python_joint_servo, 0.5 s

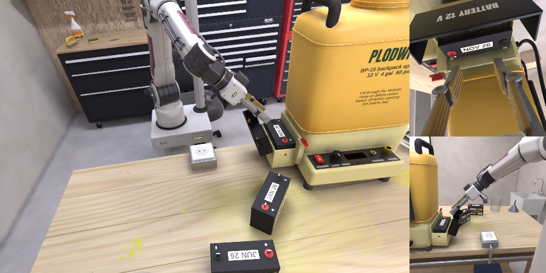R joints -19 10 105 -129 -57 87, 434 332 214, 4 70 -71, -100 6 1, 51. Camera 1050 74 635, -78 7 -62, 15 99 -7
arm.servo_j([-0.329, 0.171, 1.835, -2.254, -1.001, 1.515])
arm.gripper.move(0.051)

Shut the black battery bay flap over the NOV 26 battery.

arm.servo_j([-0.147, 0.148, 1.999, -2.210, -1.036, 1.266])
arm.gripper.move(0.030)
